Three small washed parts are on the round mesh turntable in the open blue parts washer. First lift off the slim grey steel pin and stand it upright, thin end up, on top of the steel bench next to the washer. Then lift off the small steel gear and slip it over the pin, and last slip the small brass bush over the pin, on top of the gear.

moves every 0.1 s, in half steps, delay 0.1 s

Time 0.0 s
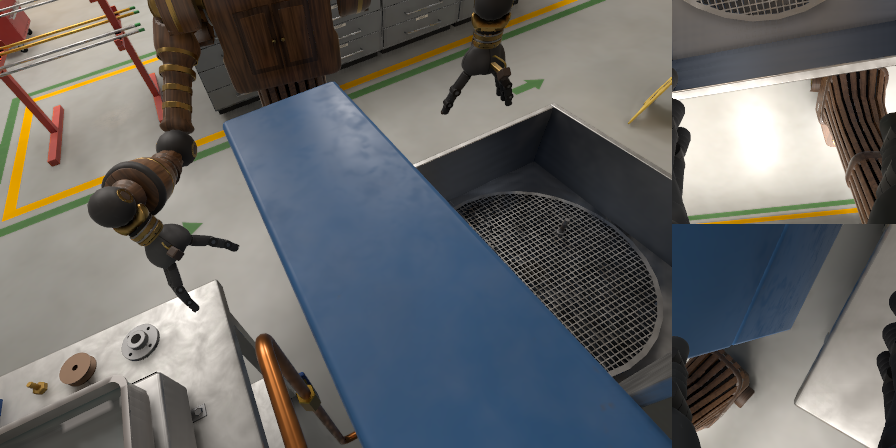C551 R409662354547587487445518419126t500425645i523574647m500574647r477574647e374643441 L568641453500600500402500481126t500576645i523426647m500426647r477426647e585553531

hold
E495491
E484470
E473449
E470443
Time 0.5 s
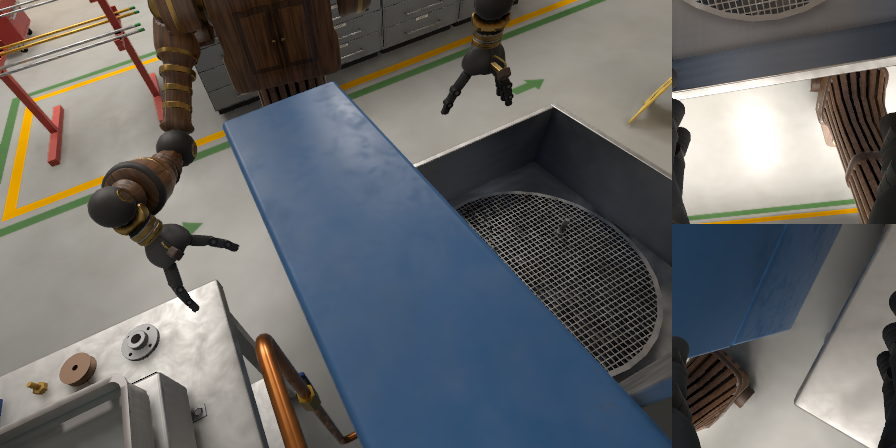C551 R409662354547587487445518419126t500425645i523574647m500574647r477574647e374643441 L568641453500600500402500481126t500576645i523426647m500426647r477426647e585553531

E477458
hold
hold
hold
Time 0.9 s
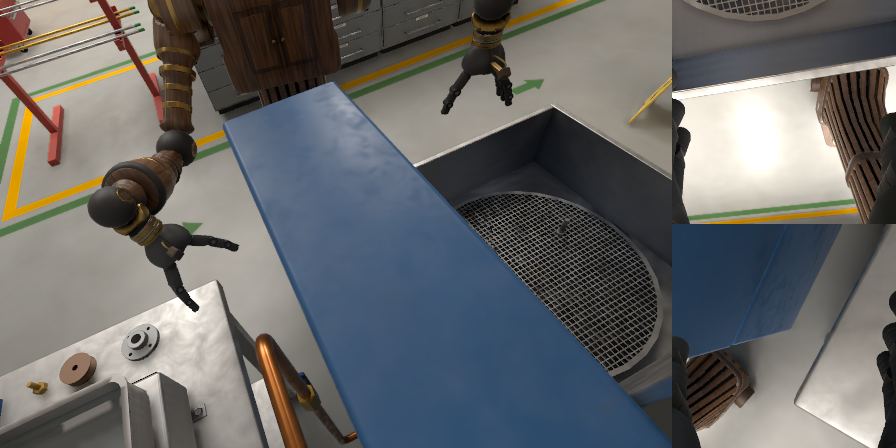C551 R409662354547587487445518419126t500425645i523574647m500574647r477574647e374643441 L568641453500600500402500481126t500576645i523426647m500426647r477426647e585553531

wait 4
Li500496498r500496498
Li500487494r500487494
Li500480490r500480490
Li500477485r500477485
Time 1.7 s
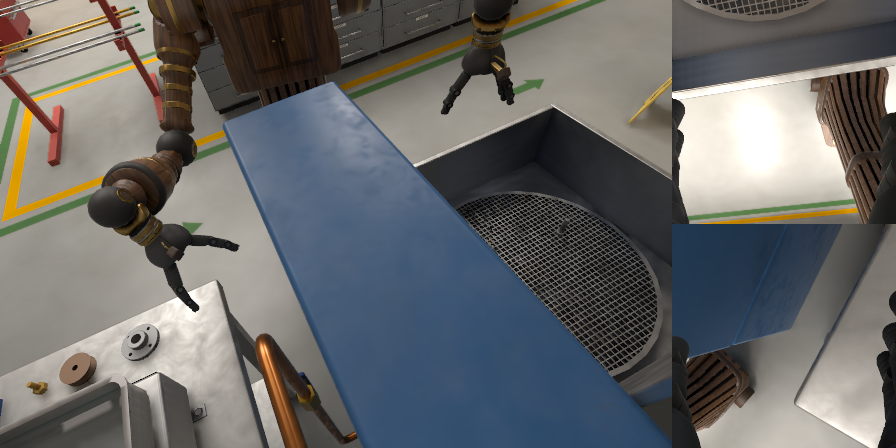C551 R409662354547587487445518419126t500425645i523574647m500574647r477574647e374643441 L568641453500600500402500481126t500576645i523418643m500426647r477418643e585553531

Li500484488r500484488
Li500491493r500491493
hold
Li500496496r500496496
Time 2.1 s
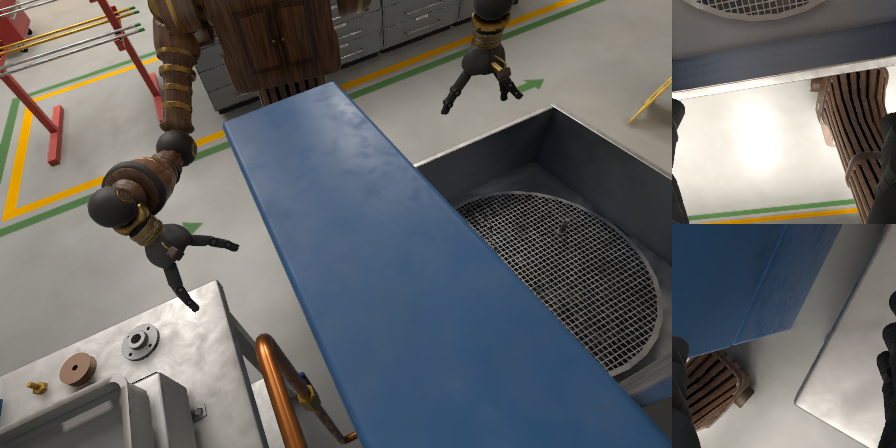C551 R409662354547587487445518419126t500425645i523574647m500574647r477574647e374643441 L568641453500600500402500481126t500576645i523401632m500426647r477401632e585553531

Li500498498r500498498
Ri500504498r500504498
Ri500513494r500513494 Li500499499r500499499
Ri500518490r500518490
Ri500524485r500524485
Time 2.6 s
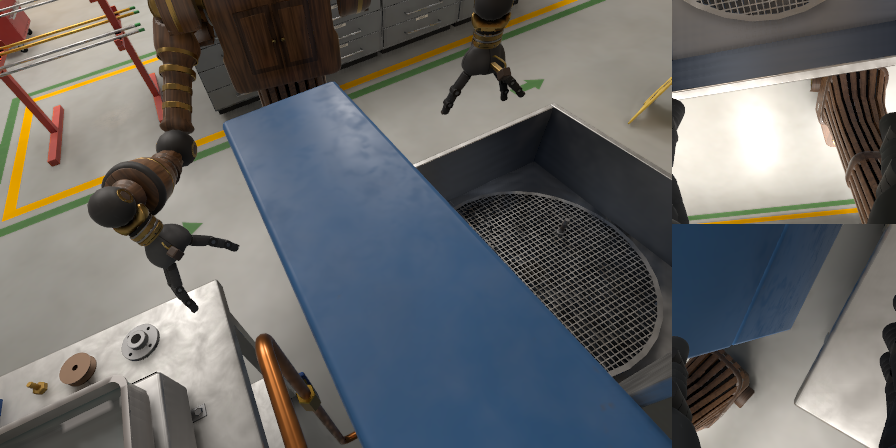C551 R409662354547587487445518419126t500425645i523578645m500574647r477578645e374643441 L568641453500600500402500481126t500576645i523398629m500426647r477398629e585553531

Ri500516489r500516489
Ri500511491r500511491
Ri500505496r500505496
hold
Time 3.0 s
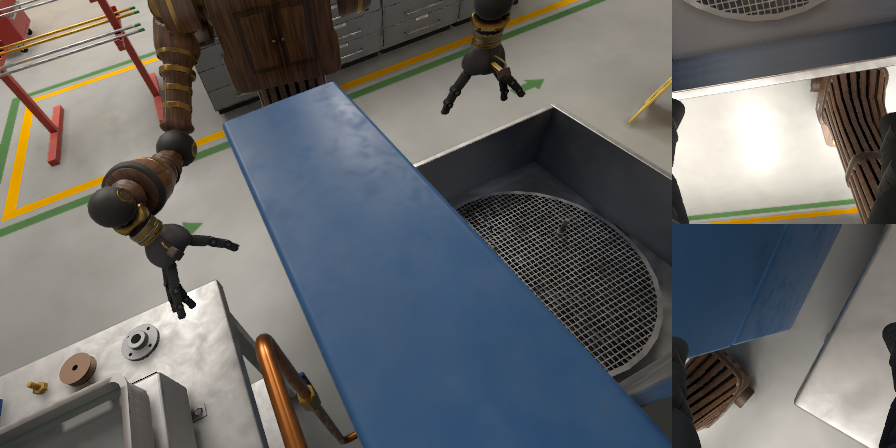C551 R409662354547587487445518419126t500424645i523600631m500574647r477600631e374643441 L568641453500600500402500481126t500576645i523398629m500426647r477398629e585553531

R500498500 L500498500
R500492500e500492500 L500492500e500492500
R500480502e500482500 L500480502e500482500
R500474502e500476500 L500476502e500476500
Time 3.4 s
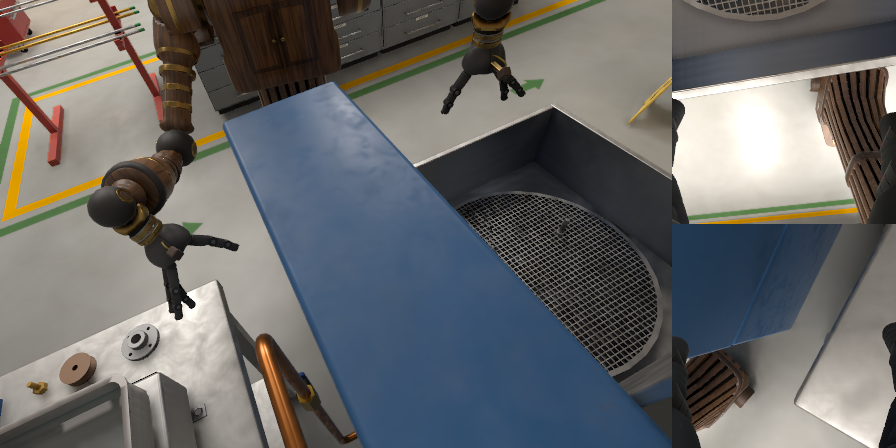C551 R409661354547587488445518419126t500424645i523603629m500574647r477603629e374641441 L568640453500600500402500481126t500576645i523398629m500426647r477398629e585551531

R500482502e500482500 L500482502e500482500
hold
L500500500
hold
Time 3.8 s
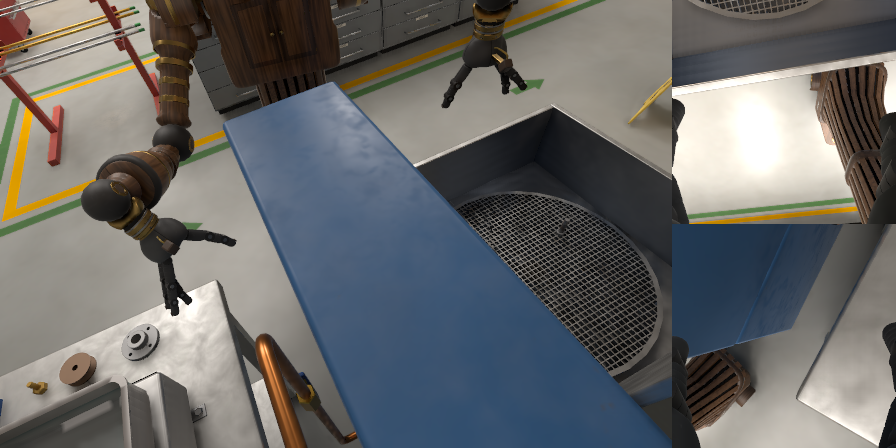C551 R409658355547587487445518419126t500424645i523603629m500574647r477603629e374639441 L568637453500600500402500481126t500576645i523398629m500426647r477398629e585549531

hold
hold
hold
L505496497498500500500
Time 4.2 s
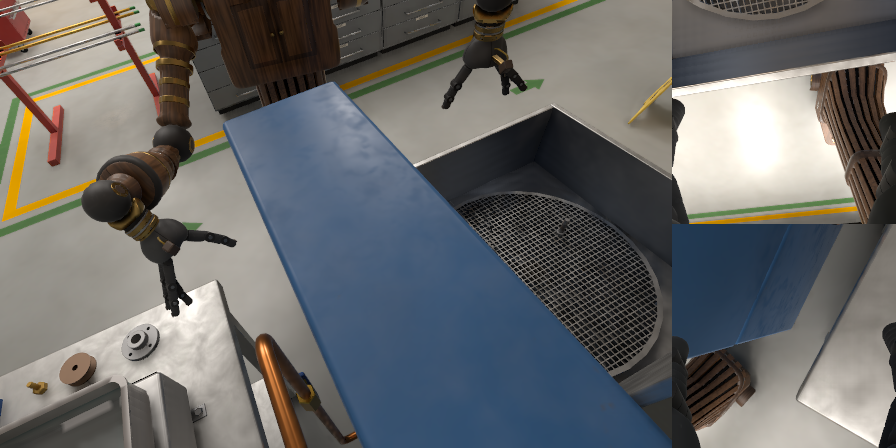C551 R410658354547587488445518419126t500424645i523603629m500574647r477603629e374639441 L568637453500600500402500481126t500576645i523398629m500426647r477398629e585549531

L513496489494500499500
L521496480490500500500
R500500500 L531494474488502499500
L542492471484502498500
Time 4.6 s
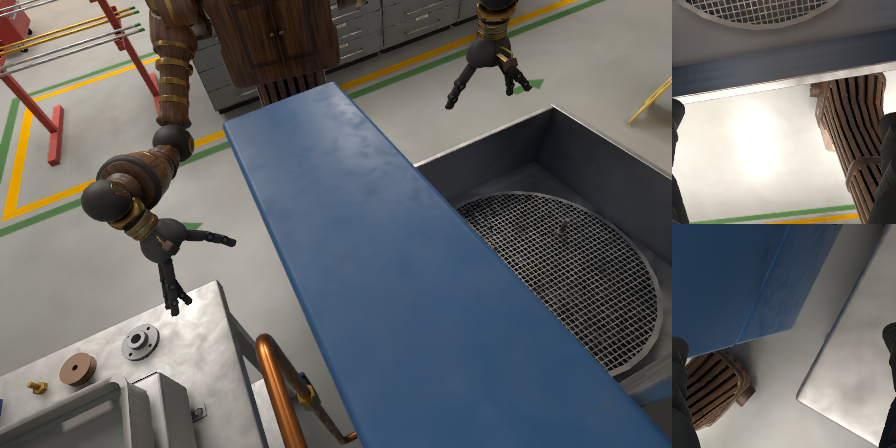C551 R409658354547587487445518419126t500424645i523603629m500574647r477603629e374639441 L571636449500600495402499481126t500576645i523398629m500426647r477398629e586552533

L549490466480500497500
L556490463480500497500
L564490461478502497500
L571492459477500495500
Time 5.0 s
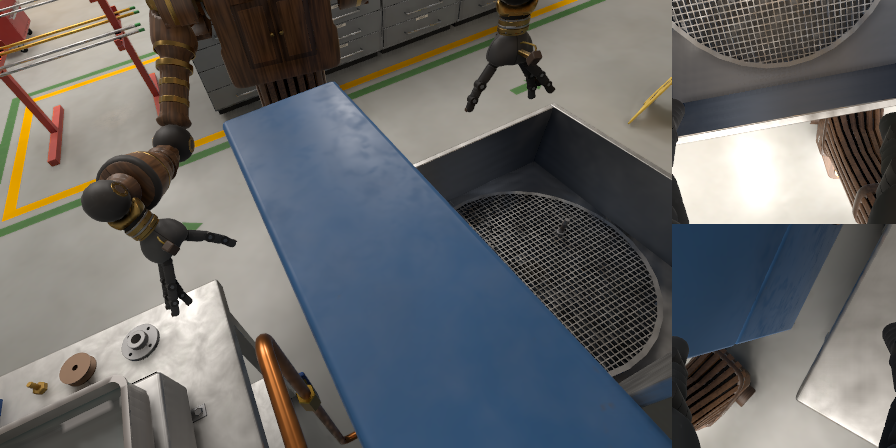C551 R409658355547587487445518419126t500424645i523603629m500574647r477603629e374639441 L583634441502598480402498482126t500576645i523398629m500426647r477398629e589564537

L575496460477498495500
Re502500500 L578498464477498493500e506582512
Re500500500 L579504467477498493500e504600509
Re498500500 L579510469479498493500e500590500
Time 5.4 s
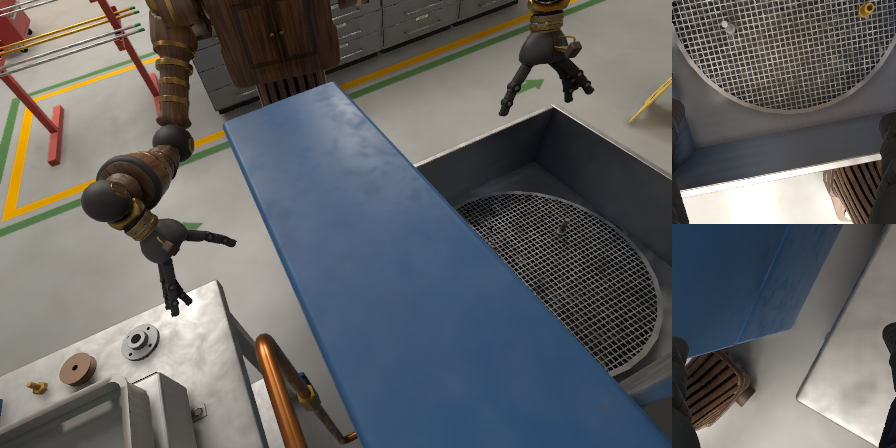C551 R409658354547587487445518419126t500424645i523603629m500574647r477603629e374639441 L598633433505594465402499482126t500576645i523398629m500426647r477398629e590574539

L576518472481498492500
L571526475483496492500
L565534476485496493500
L556540478487496493500
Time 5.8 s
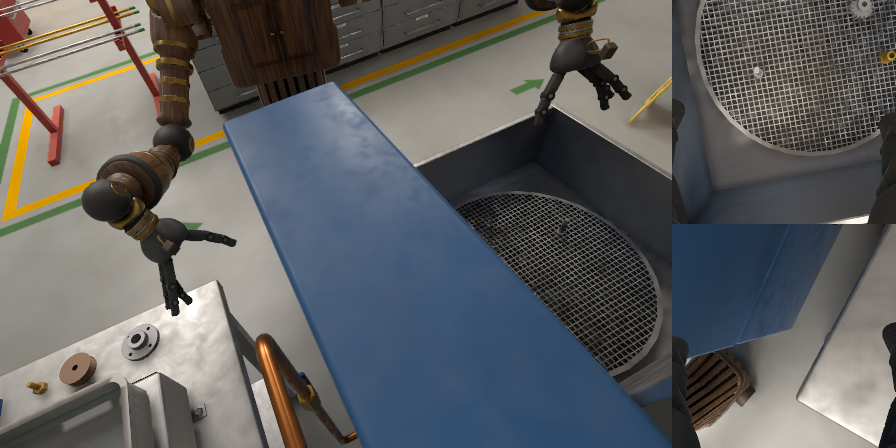C551 R410658354547587487445518419126t500424645i523603629m500574647r477603629e374639441 L615637427510587452402501481126t500576645i523398629m500426647r477398629e589594538

L546546478491498494500
L538548478493498494500
L530550478495498497500
L521550480497500497500
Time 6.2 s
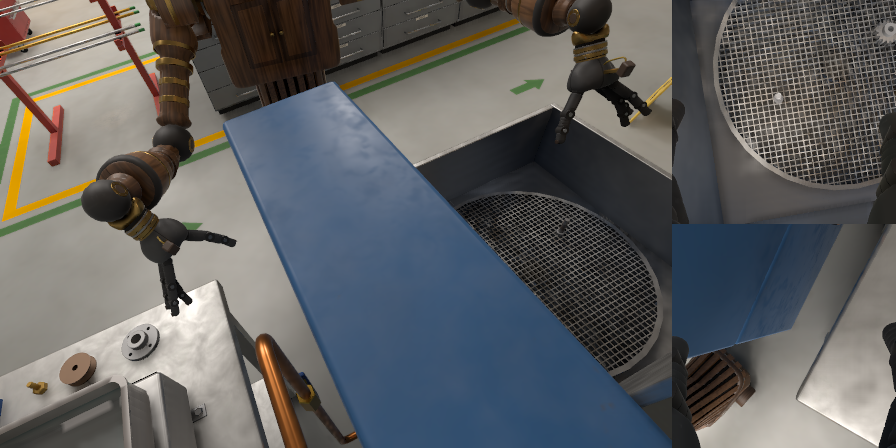C551 R409658354547587487445518419126t500424645i523603629m500574647r477603629e374639441 L626647422514583446402503479126t500576645i523398629m500426647r477398629e585610532

L511548480
L506544481498502498500
L502538484
L499532485500502498500
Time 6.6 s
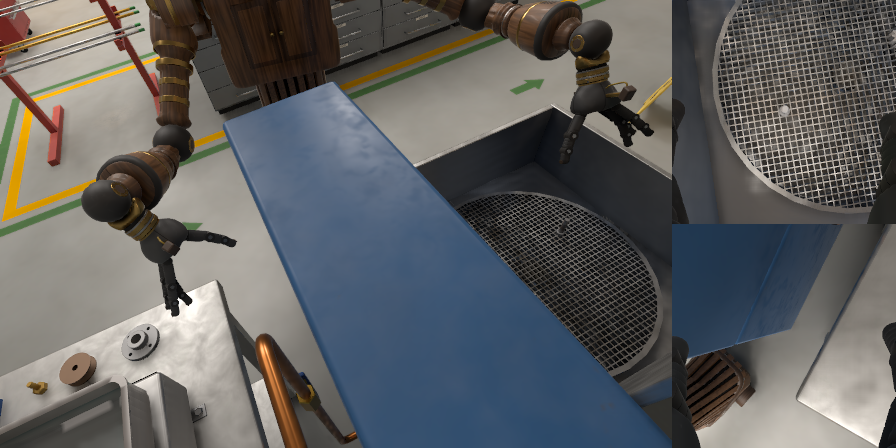C551 R409658354547587487445518419126t500424645i523603629m500574647r477603629e374639441 L630658417515582444402504480126t500576645i523398629m500426647r477398629e580620524

L498524489
L497518493
L497508495
hold
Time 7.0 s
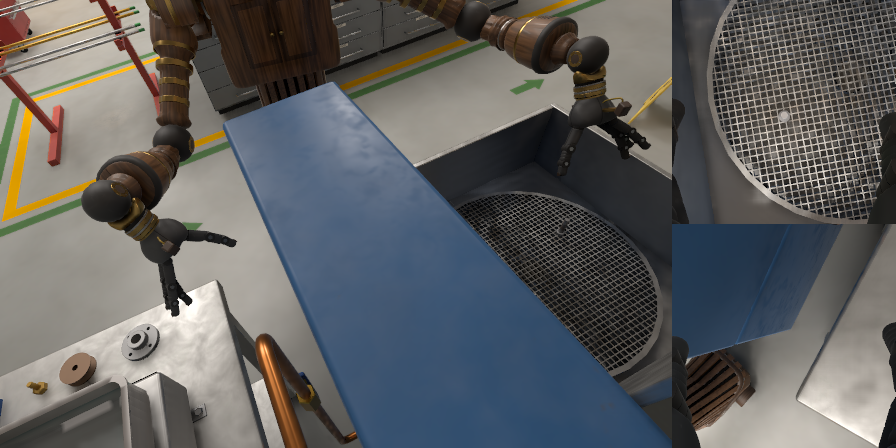C551 R409658354547587487445518419126t500424645i523603629m500574647r477603629e374639441 L629664414515582444402505481126t500576645i523398629m500426647r477398629e578624521

hold
hold
hold
R503484495496500501500t500505500m500495500 L500506500t500495500m500505500
R509466490492502500500t500512500m500488500 L500514500t500488500m500512500
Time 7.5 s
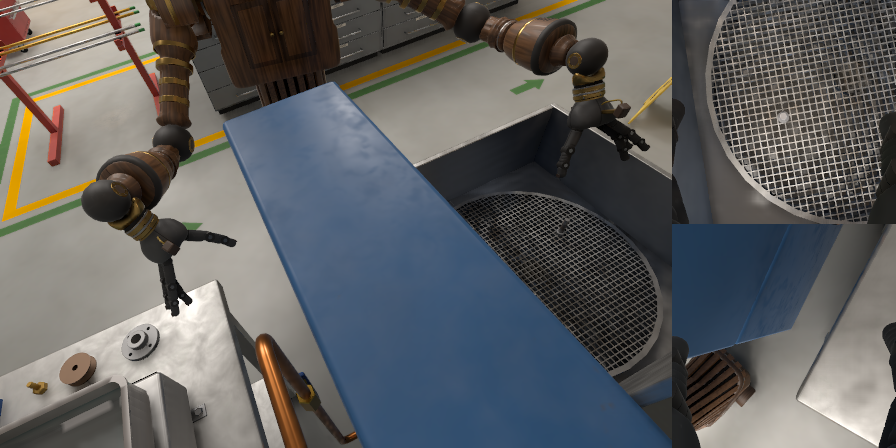C551 R409658354547587487445518419126t500425645i523603629m500573647r477603629e374639441 L629665414515582444402505481126t500575645i523398629m500426647r477398629e578625520

R516444483485502501500 L502524500m500512500
R522426476477502501500t500510499m500490499 L502532500t500490499m500511499
R525414473475504500500t500508499m500489499 L500540498t500492500m500511500
R525410473477506501500t500507500m500489500 L500546498t500493500m500511500
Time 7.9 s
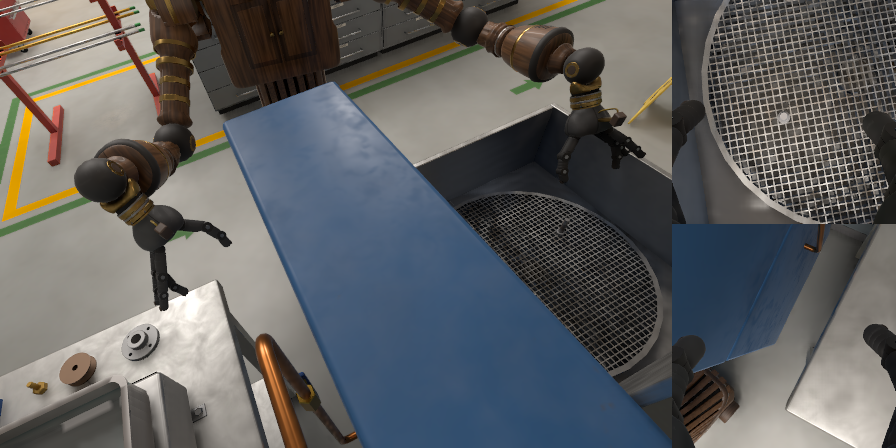C551 R414642349546584473443505418101t500439645i523603629m500558647r477603629e378636438 L629672414515582445402504481101t500562645i523398629m500443647r477398629e575628519

R523408470480506499500t500506500m500488500 L501546496t500494500m500512500
R524410468482506498500t500506500m500487500 L500546498t500494500m500512500
R526410469484506498500t500507500m500488500 L500546498t500493499m500512500
R525410471486508499500t500508500m500488500 L500548498t500492499m500512500
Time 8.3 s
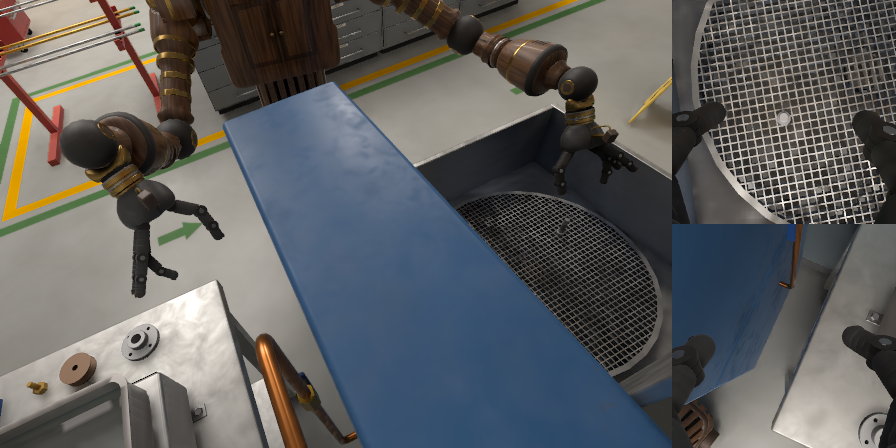C551 R420621341545579459439494421080t500445645i523603629m500543646r477603629e384628432 L630683413515582444402504481080t500555645i523398629m500457647r477398629e572632516

R525410471486508497500t500509500m500488500 L500546498t500491500m500512500
R526408469488506497500t500509500m500488500 L500546498t500491500m500512500
R524408468490506498500t500510500m500488500 L500546498t500490500m500512500
R526408469493508496500t500509500m500489500 L500544498500500498500t500491500m500511500
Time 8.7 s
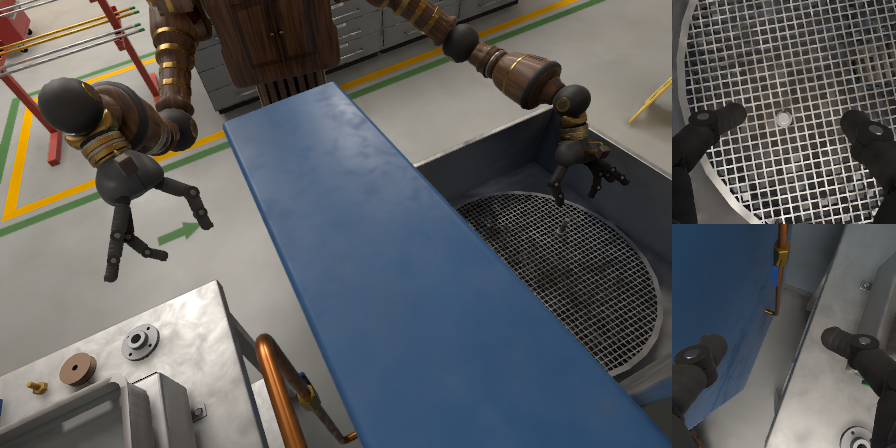C551 R425603335544575450435489425060t500453645i523603629m500531647r477603629e389620427 L630692413514582444402504481060t500547645i523398629m500469647r477398629e570634513

R524410468497508497500t500509500m500495500 L500540498t500491500m500505500
R524410468500506500500t500511500m500496500 L500532498t500488500m500505500
R523416470508506502500t500512500 L500522498t500488500
R520426474514506503500t500512499m500498500 L500514500t500488500m500502500
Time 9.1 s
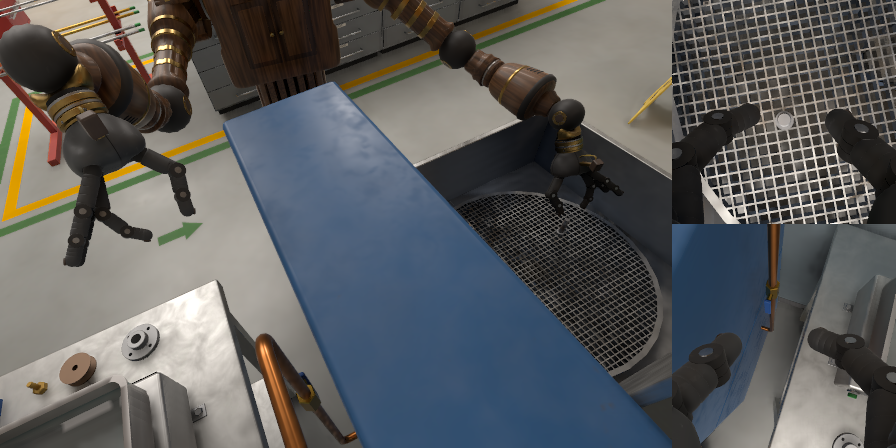C551 R431582327542575449431490429040t500465645i523603629m500523647r477603629e397595420 L630701412515582445402505481038t500534645i523398629m500478647r477398629e566636508

R514444483514504503500t500504499m500497499 L500506502t500498499m500504499
R508460492512502503500t500509497i500498502m500484495r500498502 L500500502t500491497i500503503m500516494r500503503
R503480497t500505500i500499500m500499500r500499500 Lt500494500i500499500m500499500r500499500
Rm500503501 Lt500496500m500496501
